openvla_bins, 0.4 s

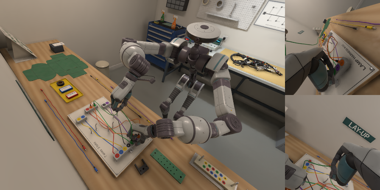R -121 75 674, -21 79 58, -65 33 -68, 0, tips 24 50 134, 28 64 135, 9 55 78. L -61 278 763, -44 82 36, 71 56 -42, 0, tips 22 -49 132, 29 -62 133, 9 -54 84. Base. Camera 777, 11 -73 -67

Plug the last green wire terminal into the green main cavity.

128 128 128 128 128 128 1 128 128 128 128 128 128 128 128 128 131 118 120 128 128 128 26 127 141 132 125 108 132 127 127 133 128 128 128
